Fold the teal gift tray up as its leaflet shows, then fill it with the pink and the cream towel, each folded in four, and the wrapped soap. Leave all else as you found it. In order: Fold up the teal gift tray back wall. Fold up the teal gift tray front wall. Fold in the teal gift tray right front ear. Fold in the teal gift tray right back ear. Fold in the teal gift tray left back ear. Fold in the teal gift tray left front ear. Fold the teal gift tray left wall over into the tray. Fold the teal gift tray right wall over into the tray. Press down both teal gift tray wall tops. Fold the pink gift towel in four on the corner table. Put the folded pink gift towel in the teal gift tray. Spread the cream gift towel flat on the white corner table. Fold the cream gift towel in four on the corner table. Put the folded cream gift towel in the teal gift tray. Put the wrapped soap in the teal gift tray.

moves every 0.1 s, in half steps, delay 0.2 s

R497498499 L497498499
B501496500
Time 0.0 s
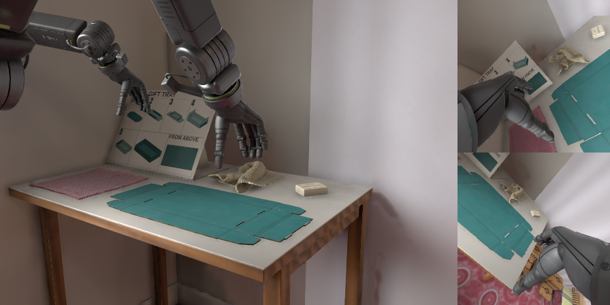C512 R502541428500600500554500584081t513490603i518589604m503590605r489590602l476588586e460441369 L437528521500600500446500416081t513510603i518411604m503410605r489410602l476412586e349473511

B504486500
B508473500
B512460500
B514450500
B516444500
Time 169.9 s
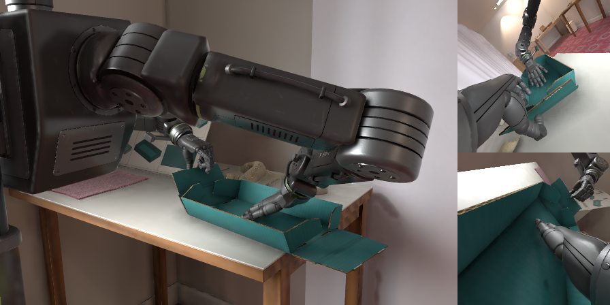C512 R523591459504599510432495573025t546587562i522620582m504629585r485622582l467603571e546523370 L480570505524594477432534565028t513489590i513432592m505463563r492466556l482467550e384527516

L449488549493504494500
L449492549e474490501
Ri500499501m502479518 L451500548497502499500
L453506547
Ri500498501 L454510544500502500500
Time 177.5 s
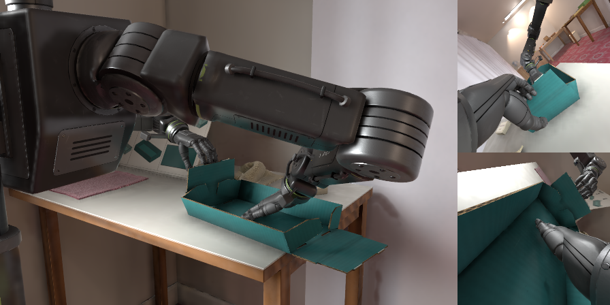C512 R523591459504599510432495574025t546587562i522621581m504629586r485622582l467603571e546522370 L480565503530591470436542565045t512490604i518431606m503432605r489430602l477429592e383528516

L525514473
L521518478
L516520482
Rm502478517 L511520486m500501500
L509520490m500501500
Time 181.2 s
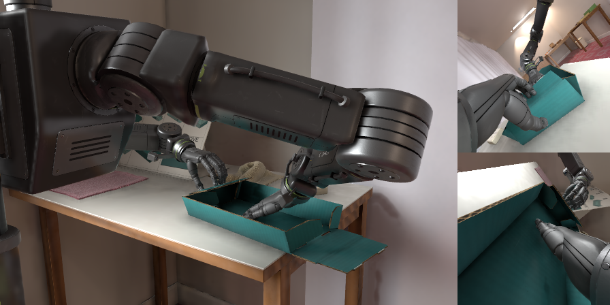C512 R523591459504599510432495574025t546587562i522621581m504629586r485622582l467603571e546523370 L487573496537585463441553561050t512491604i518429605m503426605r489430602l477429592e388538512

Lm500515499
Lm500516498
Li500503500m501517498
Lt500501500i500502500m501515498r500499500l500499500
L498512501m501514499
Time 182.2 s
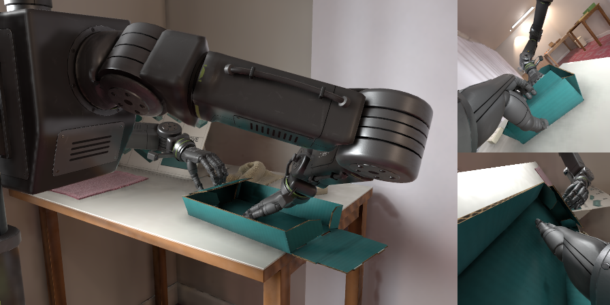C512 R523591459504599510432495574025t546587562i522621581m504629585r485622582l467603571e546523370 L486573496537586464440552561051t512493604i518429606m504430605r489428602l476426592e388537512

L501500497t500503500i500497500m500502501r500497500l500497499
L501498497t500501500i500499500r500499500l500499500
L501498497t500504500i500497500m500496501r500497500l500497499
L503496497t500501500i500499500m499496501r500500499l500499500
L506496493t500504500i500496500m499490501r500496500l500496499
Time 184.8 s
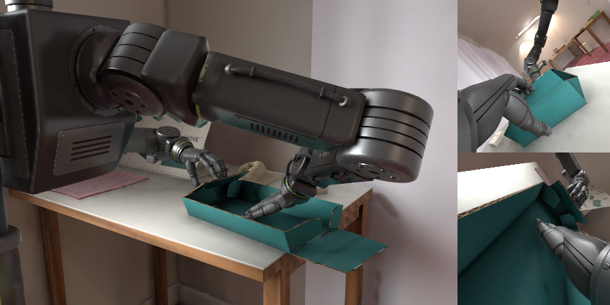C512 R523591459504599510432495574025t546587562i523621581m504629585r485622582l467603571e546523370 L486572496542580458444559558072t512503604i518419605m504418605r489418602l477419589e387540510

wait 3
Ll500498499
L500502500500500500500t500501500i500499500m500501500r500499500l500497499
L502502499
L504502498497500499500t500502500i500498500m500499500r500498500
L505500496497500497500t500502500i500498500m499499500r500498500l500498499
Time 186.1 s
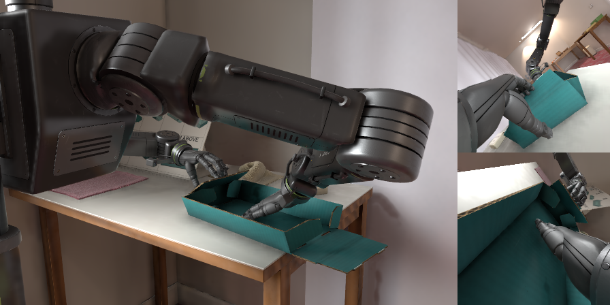C512 R523591459504599510432495574025t546587562i523621581m504629585r485622582l467603571e546523370 L486573496545577454446564555078t512506604i518415605m503417605r489415602l477415587e387543509

L512504488496500495500t500503499i500498499m500494499r500498500l500498499
L513504485496500495500t500501500i500499500m501497500
L515504485496500495500t500502500i500499500m501497500r500498500
L516504482496500495500t500499500m501500500r500499500e515506495
L515506485497500499500t500501500
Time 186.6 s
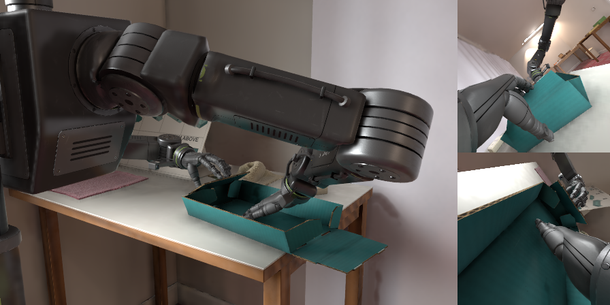C512 R523591459504599510432495574025t546587562i523621581m504629585r485622582l467603571e546523370 L488573494547574452448567553081t513510603i518412604m503408605r489411602l477413586e389545508

L511508486501500502500t500498501m500502500r500502500l500501500
L509508490504500505500t500499500i499501500m500503500r500501500
Lt500499500i499501500m499504500l500501500
L502502499504500505500t500495501i500504501r500502501l500502502
Rm501477518 L500500500504500505500t500499501i500505502m500503500r500504500
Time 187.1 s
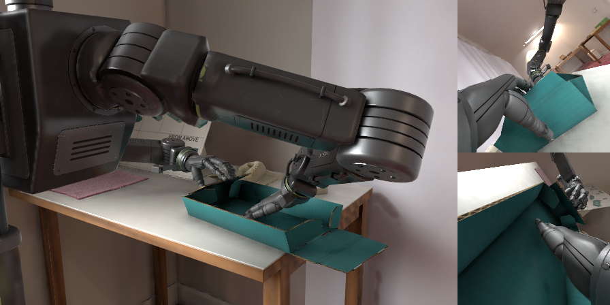C512 R523591459504599510432495574025t546587562i523621581m504629585r485622582l467603571e546523370 L491574491548573451449569552081t513509604i518410604m504410605r489410602l477414586e391545507

Li500506502r500503500
L498500501504500505500t499500500i500508502m500502500r500502500l500500501
Lt500499500i500508502
L499500503504500505500t500498501i500505502r500503500
Rm502477518 L497500503t500499500i500505501m500501500r500501500
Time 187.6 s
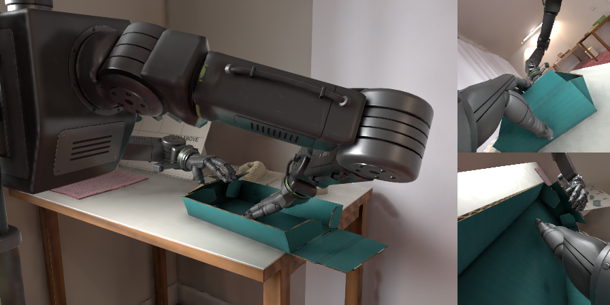C512 R523591459504599510432495574025t546587562i522621581m503629585r485622582l467603571e546523370 L491574491546575453447566554081t513507604i518412604m503414605r490414602l477416588e391544508

L497500503503500503500
Ri500499502 L496500502i500507501m500501500
hold
Ri500499501 L498500501
Ri499497503
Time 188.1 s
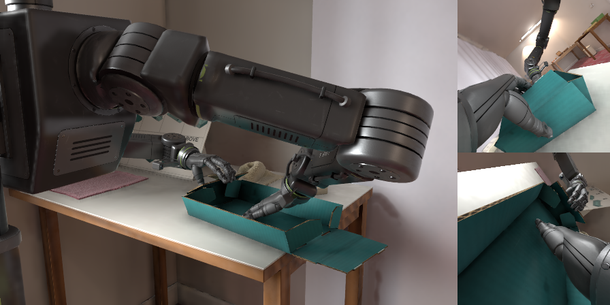C512 R523591459504599510432495573025t546587562i522621581m503629585r485622582l467603571e546523370 L491574491544577454446564555078t513505604i518415605m503415605r490415602l477417588e391543509

Ri499496504
Ri500499500m502477518
Ri500500499
Li500504501
Ri501500499
Ri501500498m502478518 L500502500503500501500i500504502
Ri501500498 L500502500503500503500t500499500i500505502m500501500r500501500l499500500
Ri501500498 L502504499507500506500
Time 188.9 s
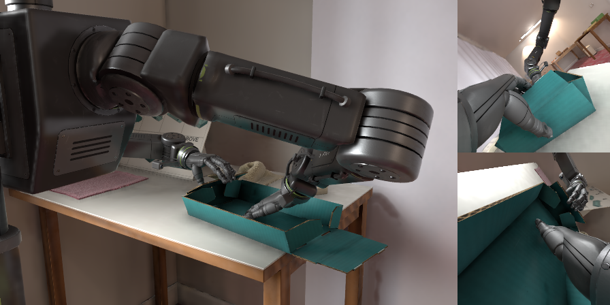C512 R523591459504599510432495573024t546587562i522620583m503628586r485622582l467603571e546523370 L491574491544577454446563555077t513505604i518416605m503415605r490415602l477417588e390543509

Ri500500498 L502504499509500509500t500497501i500503501m500501501r500505500l500503501
Ri500500497m502479517 L502506499511500510500t500492502i500504501m500503501r500505500
Ri501501496 L501506497512500512500t500492501
Ri501500497 L501508497515500513500m500502500r500501500
Ri500501499 L503508497515500515500r500502500
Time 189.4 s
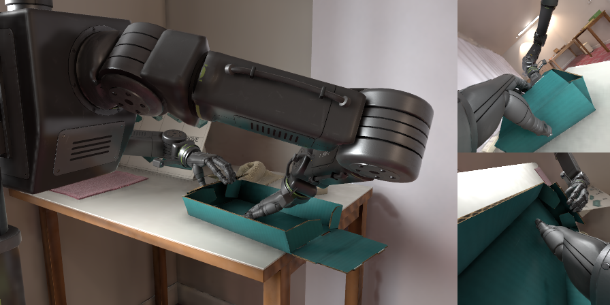C512 R523591459504599510432495574025t546587562i522621582m504629586r485622582l467603571e546523370 L491574491541581458444559558074t513502605i518414605m503417606r490418602l477421590e391541510

Ri500502500 L503508497515500515500
Ri500501501 L502508499515500515500
Ri500498503 L502508499515500515500i500505501
L502508499515500515500r500503501l499499500
L502510499515500515500e514470511
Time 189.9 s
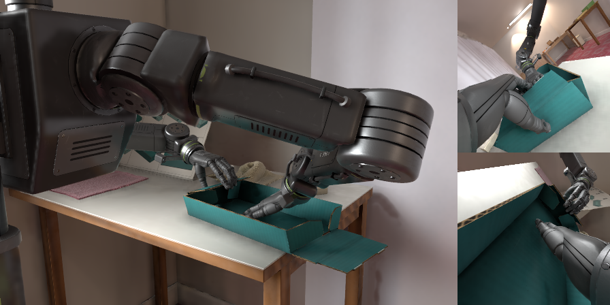C512 R523591459504599510432495574026t546587562i523623579m504629585r485622582l467603571e546523370 L492575491534587465439549562069t513498605i518415605m503419606r490419602l477422591e393537512

Rm502479517 L500510500515500513500t500496500i500506501m500502500e514470511
L500512500515500515500t500494500i500507501r500501500l500501500
Rm502478517 L499512498514500516500t500493500i499508501m500503500
Ri499499501 L499512498514500516500t500492500i499510501m500503500r500502500l500502501
L499510498514500516500t500491499i500510501m500504499r500503500l500503501
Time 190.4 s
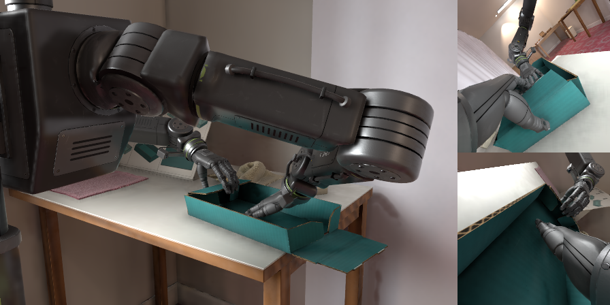C512 R523591459504599510432495574025t546587562i523621581m504629585r485622582l467603571e546523370 L492576491525593475435536567064t513495605i518416605m503420606r490419602l477421590e395531514

L500512500515500515500t501489499i500510501m500504499r500503500l500504502
Rm503478518 L500510500515500513500t501487499i500511501m500505500r500504500l500505501
Ri500499502m503477518 L500510500512500512500t501485498i500512500m500505500r500504500l500506501
L500510500509500509500t501487499i500511500
L499508498506500508500t500491499i500506500m500502500
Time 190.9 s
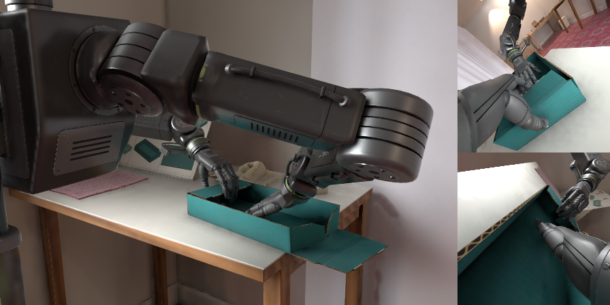C512 R523591459504599510432495573025t546587562i522621581m504629585r485622582l467603571e546523370 L492578491516597484432523570056t513492605i518421605m503425605r490421602l477423591e398526515

Ri499497503 L499508498t500495500i500502500m500499500r500502500
Ri499497503 Lt500497500i500501500
Lt500498500i500501500m500499500r500501500
Ri500499500 Lt500499500i500501500
Ri500499501 Lt501500500
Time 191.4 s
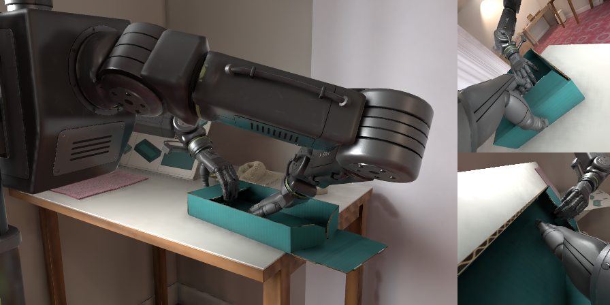C512 R523591459504599510432495574025t546587562i522620582m504629585r485622582l467603571e546523370 L492578491512599489431517571054t513492605i518424605m503426605r490424602l477425591e400524516

Ri500499501 Li500500501
Rm502477519 Lt500501500l500503501
L498504501498500501500t499500500i500501500r500501500l500501500
L498502501497500499500t500501500i500500499m500499500r500499500l500499500
L497500503494500496500t500502500i500498499m500497500r500497500l500498500
L497498503490500493500t500501500i500499500m500499500r500499500l500500501
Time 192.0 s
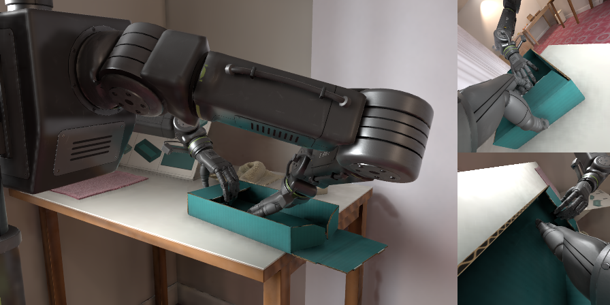C512 R523591459504599510432495574025t546587562i522621581m504629585r485622582l467603571e546523370 L492579491512599488432517571057t513493605i518422605m503426605r490424602l477424591e400525516

Ri500499502 L497496503490500491500t500501500i500499500m500499500r500499500l500500501
L497494503489500490500t500502500i500498500m500497500r500498500l500499500
L497496503489500490500t500503500r500497500l499498499
Ri500497503 L497496503489500490500m500498500r500498500
Ri499496504 L499496503489498490500t500502500i500498500m500499500l499498499
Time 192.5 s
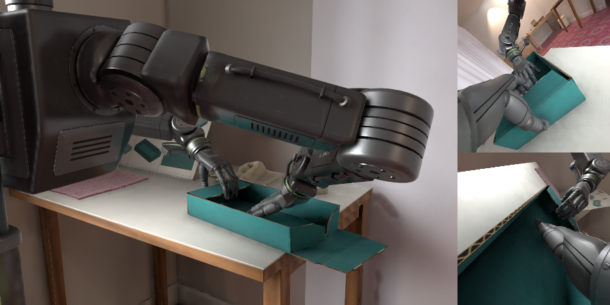C512 R523591459504599510432495574025t546587562i523621581m504629585r485622582l467603571e546523370 L492578491517597483433524570061t513495605i518420605m503423605r490421602l478422590e398527515

Ri500497503m502477518 L499496503489498490500t500503500m500499500r500501500l499498499
Ri500499500 L498498501490500491500t500503500i500500501l499498499
L500498500493500494500i499502501
Li499503501l499498499
Ri500498502 L500500500l499499500
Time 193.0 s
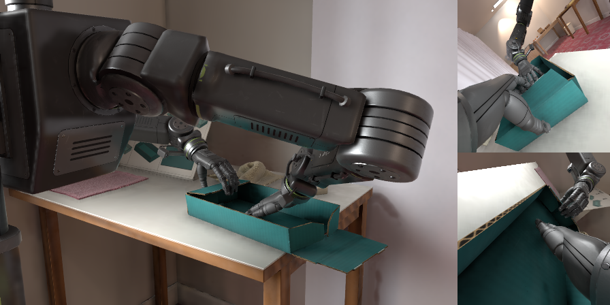C512 R523591459504599510432495574025t546587562i522620582m504629586r485622582l467603571e546523370 L491577491524594476434534567068t513499605i518416605m503421605r490420602l477418588e395531514

Ri500499502 Li500502500l500504502
Li500502500
Ll500505502
Ri500500501m502477517
L500500500497500499500
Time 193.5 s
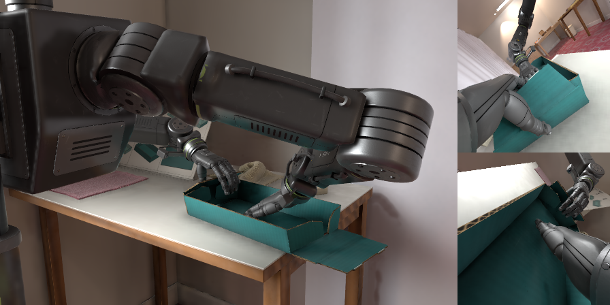C512 R523591459504599510432495574025t546587562i522620582m504629586r485622582l467603571e546523370 L492576491525593475435536567068t513501605i517420605m503421605r490420602l476418589e395532514

Ri500500499 L498500501497500497500
Ri500498502 L498498501493500494500
Ri500499501 L496496502490500491500l500501500
Ri500499501m502476518 L495494502486500489500l501502500
L493492505485500485500t499498500e486520493
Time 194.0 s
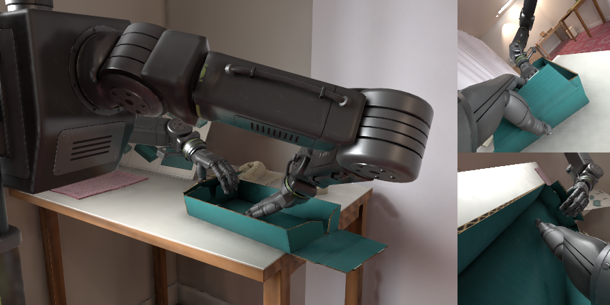C512 R523591459504599510432495574025t546587562i522620581m504629585r485622582l467603571e546523370 L491576491527592473436538566068t513502604i517421605m503421605r490420602l476420590e394533514

Re504498514 L493490505485500485500
Rm502476518 L493490505484500483500t500497500l501505502
L493490505484500483500t500498500l500501501
Rm502476519 L493490505482500484500l500500501
L493490505482500484500i500501500m500501500r500501500l500498500
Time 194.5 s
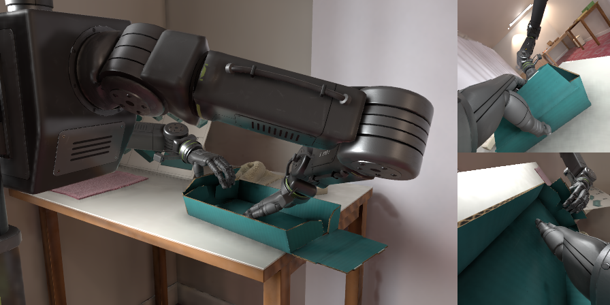C512 R523591459504599510432495574025t546587562i522620581m504628586r485622582l467603571e546522371 L491574492536586463440551562069t512502604i517421605m503421605r490420602l478423590e392537512

L495490504482500484500t500496501l500501501
Rm502477518 L495490504484500483500l499500500
L495490504485500485500t501494501l499500500
L495492502485500487500t500491501i500502500m500502500r500505500l500499500
L496494502489500490500t501487501i500504500m500503500r500506500l501505502
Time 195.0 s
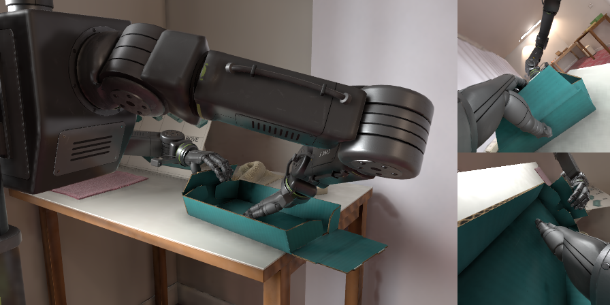C512 R523591459504599510432495574025t546587562i522620581m504629586r485622582l467603571e546522371 L490572493545576454447564555070t512504604i517421605m503422605r490421602l476421590e390542509

L498496501t500489501m500502500l501499500
Ri501500500 Ll501501500
L499498498497500499500
hold
Ri500500501 L499500498t500490501l500502501
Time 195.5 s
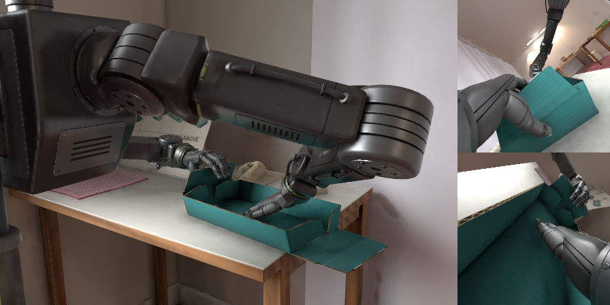C512 R523591459504599510432495574025t546587562i523621581m504629586r485622582l467603571e546522371 L489571493549571450451570551066t512504604i517425605m503424605r490427602l477421590e389545508

Lt500492501i500499500
Li500498500m500499500
Lt501494501i500497500r500498500l499500500
L502500499497500499500t501496501i500497500m500497500r500495500l499499499
L502500499497500497500t501498501i500496500m500496500r500493500l499498499
L500500500494500496500l499497499
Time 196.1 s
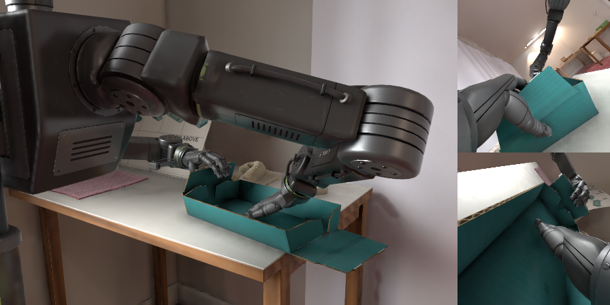C512 R523591459504599510432495574025t546587562i523621581m504629586r485622582l467603571e546522371 L489571493549571449451571551068t512504604i517423606m503423605r490426602l477421590e389545508

L500500500493500494500
L500500500493500494500t500495501l499497499e502520486
Ri500499500 L501498497493500494500t500493501i500502500m500502500r500504500l499500500
L501498497493500494500t500490501i500504500m500503500r500505500
Ri500500499 Ll501500500
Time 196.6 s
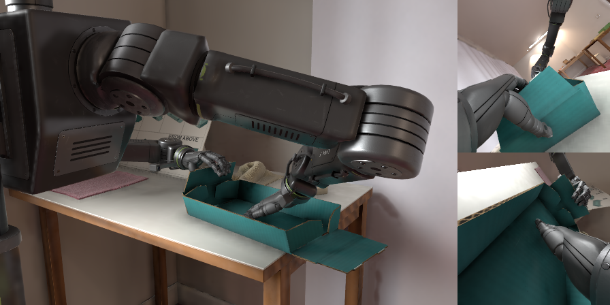C512 R523591459504599510432495574025t546587562i523621581m504629586r485622582l467603571e546522371 L489570493551567447453574549072t512505604i517420606m503420605r490420602l477418589e389547506

L501500497496500495500r500503500l500499499
L501500497
Ri500500498 Lr500501500
Ri500500498 Lt501493501l500502501
Ri500501497 Lt501494501i500499500
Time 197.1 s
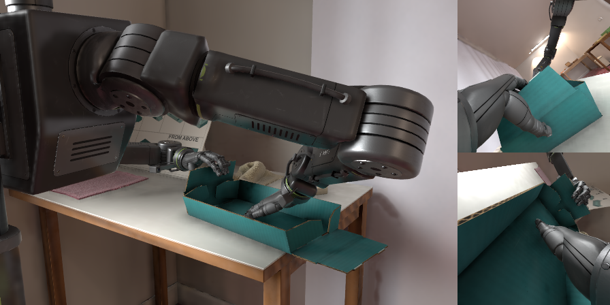C512 R523591459504599510432495574025t546587562i523620582m504629586r485622582l467603571e546522371 L489570493553565445456576547068t512503604i517423606m503422605r490426602l477417589e390549505

Ri500502496 Lt501495501i500498500m500499500
Ri500502495m502478518 Lt500496501
Ri500502495 Lr500499500l499500500
Ri500502495 Lt500497501i500498500m500498500r500497500
Ri500503493 L502504499497498499500t501499500i500496500m500496500r500492500l499499499
Ri501503494 Lt501500500i500496500m500496500r500492500
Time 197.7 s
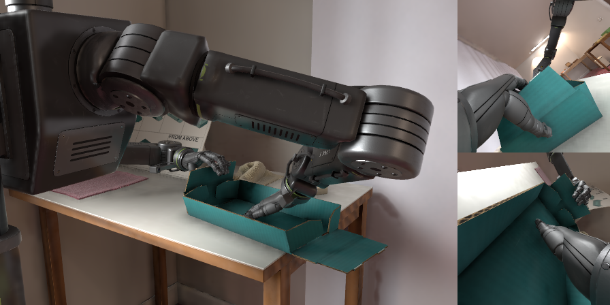C512 R523591459504599510432495574026t546587562i522621581m504629585r485622582l467603571e546522371 L489570493553564445456577547070t512505604i517422606m503422605r490425602l477418589e390549505

Ri500499501 L502506499497500497500t501501500i500496500m500495500r500493500l499497498
L500506500497500497500
L500506500496500495500t500501500i500497499m500496500r500496500l499495497
Ri500498503
L499502498494500496500t500501500i500496499m500497500r500496500l499495498
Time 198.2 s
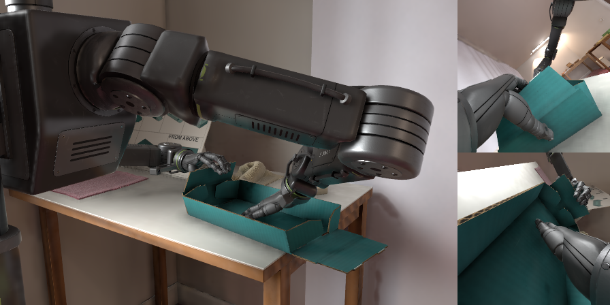C512 R523591459504599510432495574026t546587562i523622579m504629585r485622582l467603571e546522371 L489571493554563444457578546081t513508604i517415605m503415605r490415602l477417588e390550504

Ll499495497
L503500497494500496500t501501500m500497500r500498500
Ri500499501m502477518 L506498493496500495500m500498500l500499499
L506496493496500495500t501499500l500501500
Rm502476518 Ll500501501
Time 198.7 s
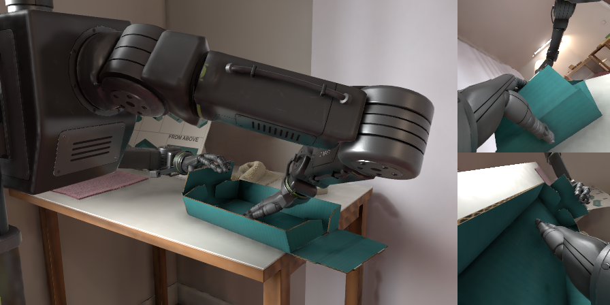C512 R523591459504599510432495574026t546587562i522621581m504629585r485622582l467603571e546522371 L490571493556560442458580543081t513512603i518411604m503411605r489410602l476411585e390551503

Ll500502501
Lt500496501
Ri500499501m502477518 Lt500496501l500499500
Lt500495501
Lt501495501l500499500
